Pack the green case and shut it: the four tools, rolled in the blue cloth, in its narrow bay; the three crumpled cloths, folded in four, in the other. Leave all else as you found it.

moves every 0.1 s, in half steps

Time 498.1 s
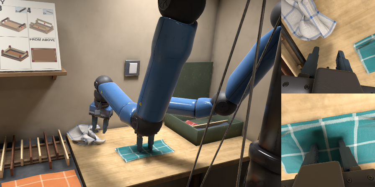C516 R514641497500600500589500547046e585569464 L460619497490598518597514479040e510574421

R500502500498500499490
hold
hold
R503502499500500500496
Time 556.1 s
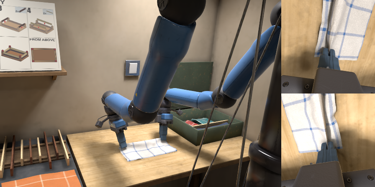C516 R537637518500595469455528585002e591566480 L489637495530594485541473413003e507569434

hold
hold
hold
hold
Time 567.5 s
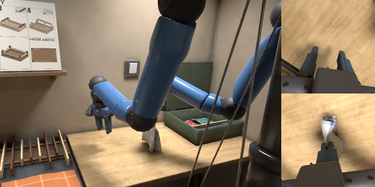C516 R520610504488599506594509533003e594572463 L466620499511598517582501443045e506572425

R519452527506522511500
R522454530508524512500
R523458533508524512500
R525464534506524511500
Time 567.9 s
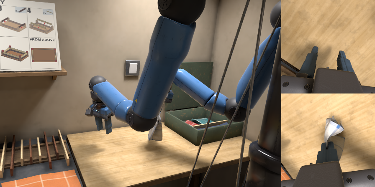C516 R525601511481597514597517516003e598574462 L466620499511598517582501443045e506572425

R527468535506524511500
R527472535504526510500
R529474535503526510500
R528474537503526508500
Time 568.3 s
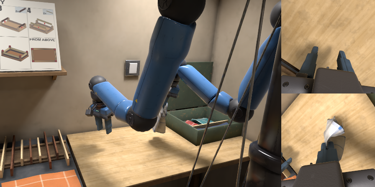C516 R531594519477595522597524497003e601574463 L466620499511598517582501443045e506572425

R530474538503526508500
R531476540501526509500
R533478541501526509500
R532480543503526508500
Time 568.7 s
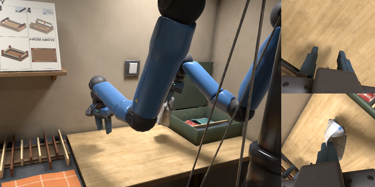C516 R538589528476593528593531478003e603574464 L466620499510598517582501443045e506572425

R534484544503528508500
R536486545503528510500
R538490545501526509500
R540496546499526508500
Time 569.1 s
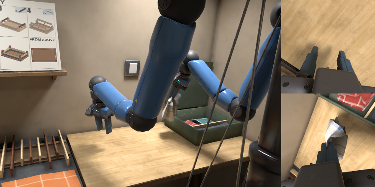C516 R547587538476591533584537460003e605574466 L466620499510598517582501443045e506572425

R540498546499526508500
R542500547499526508500
R543500549499526508500
R545500550496526509500
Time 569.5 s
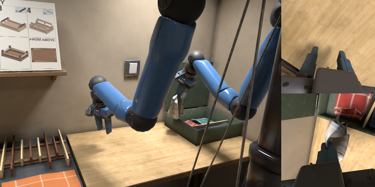C516 R556587549477590537571541444003e607574469 L466620499510598517582501443045e506572425

R545502550496526509500
R546504551496526509500
R549504554496526509500
R551506555497526507500
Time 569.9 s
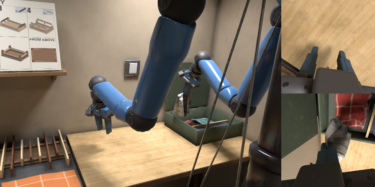C516 R567588561477590538555544429003e609573474 L466620499510598517582501443045e506572425

R550508552497526507500
R540506544497522507500
R530504533498516506500
R517502517
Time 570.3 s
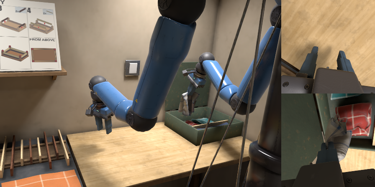C516 R575589570479590539542545421003e611572478 L466620499510598517582501443045e506572425

R505500504502502501500
hold
hold
hold
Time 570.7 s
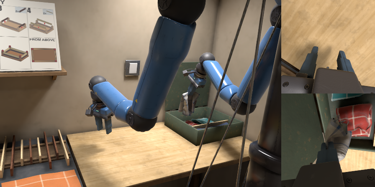C516 R575589570479589540542545421003e611572478 L466620499510598517582501443045e506572425

hold
hold
hold
hold
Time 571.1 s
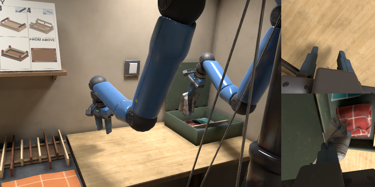C516 R575589570479589540542545421003e611572478 L466620499510598517582501443045e506572425

hold
hold
hold
hold
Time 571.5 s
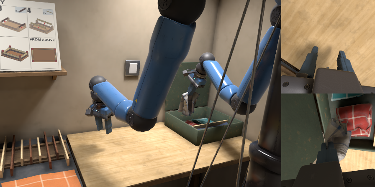C516 R575589570479589540542545421003e611572478 L466620499510598517582501443045e506572425

hold
hold
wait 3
R497504507
R495508513
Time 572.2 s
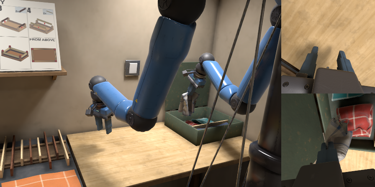C516 R575590571479589540542545421003e611572479 L466620499510598517582501443045e506572425

R493514519
R491520522502502501500
R488522523
R489522522502500501500
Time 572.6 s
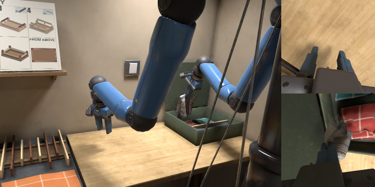C516 R572595576479589541542546421003e610571481 L466620499510598517582501443045e506572425

R490522520504500501500
R490524520
R490526520501500503500
R491526518503500503500
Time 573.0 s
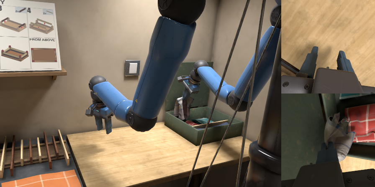C516 R570601580478588542541548422003e609570483 L466620499510598517582501443045e506572425

R491528516504500501500
R494530510
R498530506502500501500
R500530500
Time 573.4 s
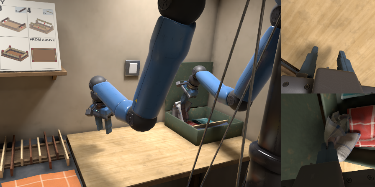C516 R569608583477587544541549423003e609570483 L466620499510598517582501443045e506572425

R502528494502500501500
R506524490
R510516480
R514508471
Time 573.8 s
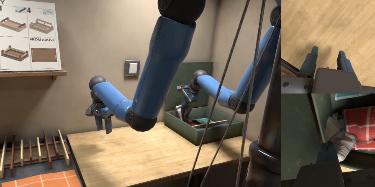C516 R570612579477587544541550423003e610571480 L466620499510598517582501443045e506572425

R518506466
R517506468498500499500
R516506470
R516506472498500499500
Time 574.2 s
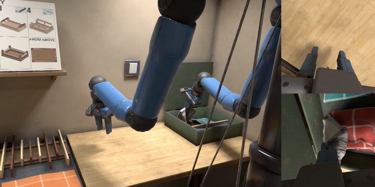C516 R574614572477587543541549423003e613574473 L466620499510598517582501443045e506572425

R512506477
R509504482498500499500
R506500491
R501500496
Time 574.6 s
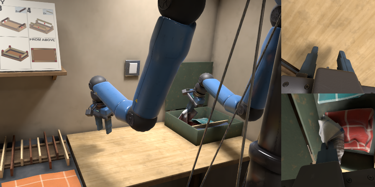C516 R576614569478588543541548423003e614575469 L466620499510598517582501443045e506572425

hold
hold
R505502493
R508504486
R510506480498500499500
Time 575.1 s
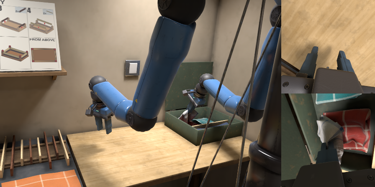C516 R577615568478588542541548423003e615575468 L466620499510598517582501443045e506572425

R512510477
R512514475496502499500
R512514477496502499500
R512518477494500498500
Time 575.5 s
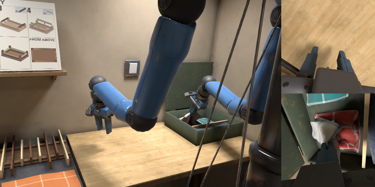C516 R579618562479589541541546421003e616576463 L466620499510598517582501443045e506572425

R513522477493500495500
R509524482493500495500
R505528487493500497500
R504528491493500497500
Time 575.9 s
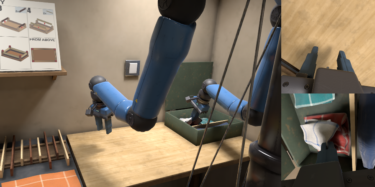C516 R581623558481591536543540419003e617577462 L466620499510598517582501443045e506572425

R505530493494500498500
R501530498496500499500
R499528502
R499522504
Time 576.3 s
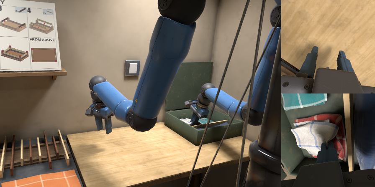C516 R582630558483593533543537418003e617576463 L466620499510598517582501443045e506572425

R499516504
hold
hold
R500500500
hold
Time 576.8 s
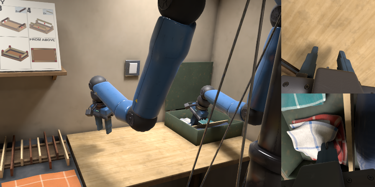C516 R581632558483593533543537418003e616576463 L466620499510598517582501443045e506572425

hold
R500498500500500500510
R500498500500500500507
R500500500
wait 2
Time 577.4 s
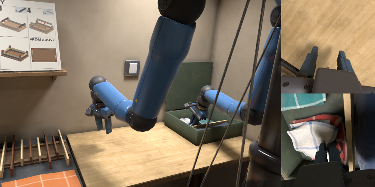C516 R581632558483593533543537418010e616576463 L466620499510598517582501443045e506572425

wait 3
R500498500500500500508
hold
R499496502500500500510
R501484498
R502472494
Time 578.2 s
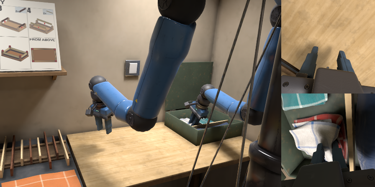C516 R581630558483593533543537418020e616576463 L466620499510598517582501443045e506572425

R503460493
R502454494498500499509
R497460501494500498500
R492466510491500494507
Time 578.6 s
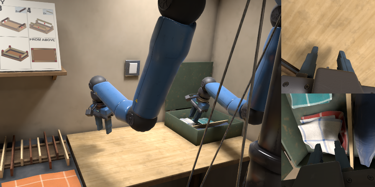C516 R581621558484594531544535417035e616576464 L466620499510598517582501443045e506572425

R490470513490500494500
R490472513489500496508
R490472513489500496500
R491472512490500494500
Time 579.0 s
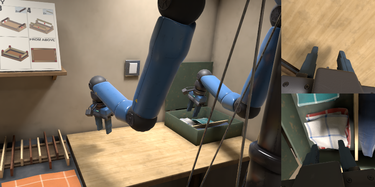C516 R579614561488597523545526415044e613574473 L466620499510598517582501443045e506572425

R495482507
hold
hold
R502498501500492500500
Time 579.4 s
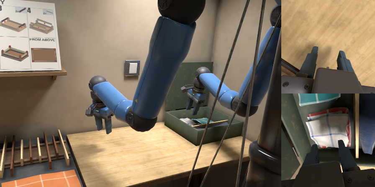C516 R579613562489597521546524415044e611573476 L466620499510598517582501443045e506572425

R504496501501482498503
R505496504503474497500
R504494506504470495504
R505494504502468494500
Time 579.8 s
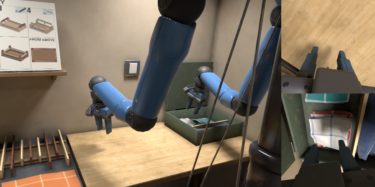C516 R579612562487597520563524426048e612573476 L466620499510598517582501443045e506572425

R507496505502466494503
R507496505503466497500
R505496504503466497500
R507496503504466495500
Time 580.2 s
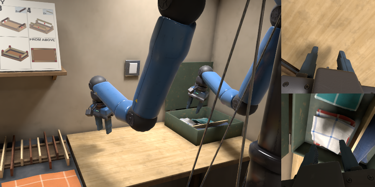C516 R581611564485597519581523447049e612572478 L466620499510598517582501443045e506572425

R507498503502468494503
R507498505502468494500
R507498505504466495500
R507498505503466497500
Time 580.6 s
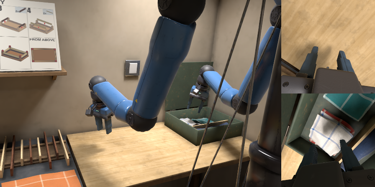C516 R582611565484597518593521470052e613572479 L466620499510598517582501443045e506572425

R507498505501468496500
R507498505502468494500
R507498505504466495504
R507498505504466495500
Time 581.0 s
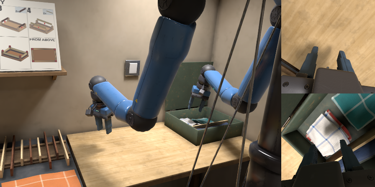C516 R584611566483597516598518496052e613571481 L466620499510598517582501443045e506572425

R507500505503468497500
R507500505503468497500
R509498506505466498500
R509498506506466500500
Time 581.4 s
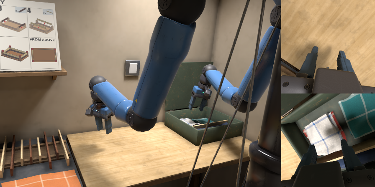C516 R586611567481597514596516522056e614570482 L466620499510598517582501443045e506572425

R506500507507468503500
R504500506507468503500
R507500505507468503503
R507502505507468503500
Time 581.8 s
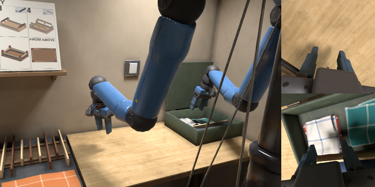C516 R587611568475596514587516546056e615570483 L466620499510598517582501443045e506572425

R506504507508468501500
R506502507508466501500
R507502505507466503500
R507504505507468503500
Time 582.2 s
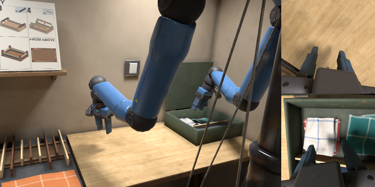C516 R588612570470594513572514568059e616570484 L466620499510598517582501443045e506572425

R509504506506468502500
R509504506506468502500
R507504505507468503503
R507504505507466503500
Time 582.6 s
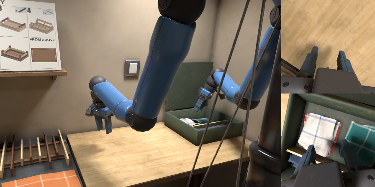C516 R590613571465593509552511585059e618569487 L466620499510598517582501443045e506572425

R509506506507466503500
R509506506507468503500
R509506506508468501500
R509506506508468501500
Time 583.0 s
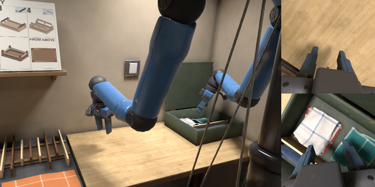C516 R592614572462592505528506596062e619567490 L466620499510598517582501443045e506572425

R507508503507468503500
R507508503507466503500
R509506506507466503500
R510508506507468503500
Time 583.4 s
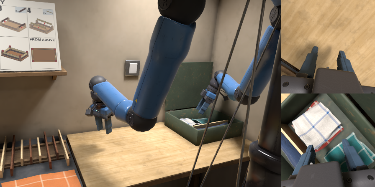C516 R593616573459591500503501600062e620566493 L466620499510598517582501443045e506572425

R510508506507468503503
R509508506507468503500
R509510506508468501500
R509508504506474500500
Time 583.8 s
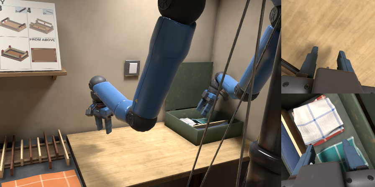C516 R595618575458590495478495597065e621563498 L466620499510598517582501443045e506572425

R506504502504482501503
R504502501502490501500
hold
hold
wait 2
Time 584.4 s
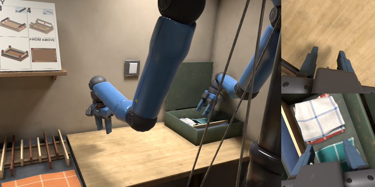C516 R596619575458590493472494596065e621562499 L466620499510598517582501443045e506572425

hold
R489500496504498495487
R478500489506496490468
R468500483508494486500
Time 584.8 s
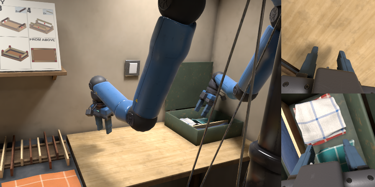C516 R593619574463593495470493595057e620563497 L466620499510598517582501443045e506572425

R462500481511492483460
R461502478513492479469
R462504481511492478474
R466508482510492480500
